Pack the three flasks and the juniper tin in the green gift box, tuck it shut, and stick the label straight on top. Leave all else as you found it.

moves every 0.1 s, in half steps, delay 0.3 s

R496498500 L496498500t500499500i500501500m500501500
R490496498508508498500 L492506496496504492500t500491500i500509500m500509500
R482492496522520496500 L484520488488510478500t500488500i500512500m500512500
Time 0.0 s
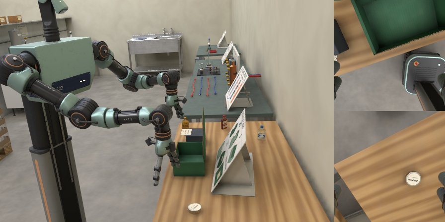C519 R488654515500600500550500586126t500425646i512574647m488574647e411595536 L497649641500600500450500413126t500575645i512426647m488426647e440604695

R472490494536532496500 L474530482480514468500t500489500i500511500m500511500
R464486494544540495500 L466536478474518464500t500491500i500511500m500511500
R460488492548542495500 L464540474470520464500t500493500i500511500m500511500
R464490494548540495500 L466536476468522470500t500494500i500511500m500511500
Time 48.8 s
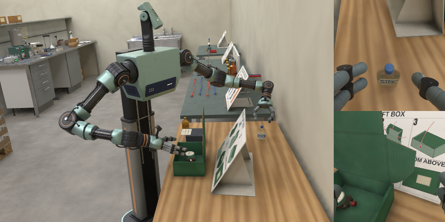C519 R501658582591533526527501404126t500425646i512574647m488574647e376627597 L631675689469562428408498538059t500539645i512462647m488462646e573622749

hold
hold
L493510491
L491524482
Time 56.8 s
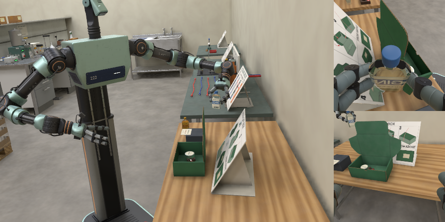C519 R419636576593533514514501401126t500425646i512574647m488574647e297605608 L558630660460558429413500549041t500530645i512472646m488471646e514586743

hold
hold
hold
L481502502496514491500
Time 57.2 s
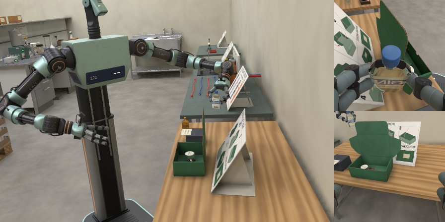C519 R419636576594533514514501401126t500425646i512574647m488574647e297605608 L558630660460558429413500549041t500530645i512472646m488471646e514586743

L460506504491530478500
L443510505484546468500
L434514502480558458500
L430516499478562455500
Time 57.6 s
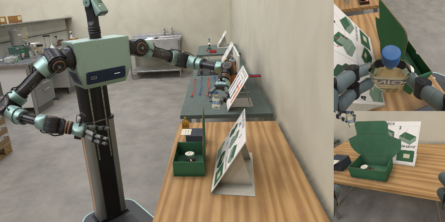C519 R419636576593533514514501401126t500425646i512574647m488574647e297605608 L558631660460557429413501550041t500530645i512472646m488471646e514586743

L431518497476564454500
L431522492476564454500
L430526484478564453500
L436528473477562451500
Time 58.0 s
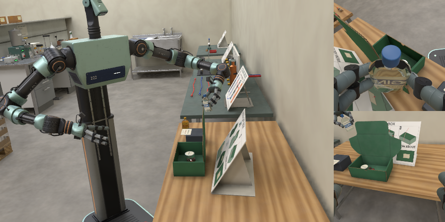C519 R419636576593533514514501401126t500425646i512574647m488574647e297605608 L543635660450562440447533578041t500530645i512472646m488471646e513584746

L442532462476558449500
L445538447476556445500
L449546437476552443500
L454554422475550441500
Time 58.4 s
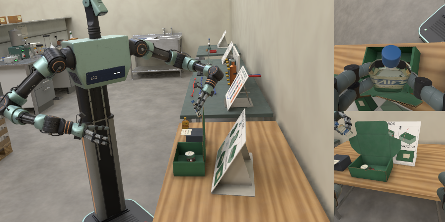C519 R419636576593533514514501401126t500425646i512574647m488574647e297605608 L529641657448572453503556583041t500530645i512472646m488471646e511589746

L458558411477546440500
L464556406479542441500
L470552409482538442500
L472552410487538445500
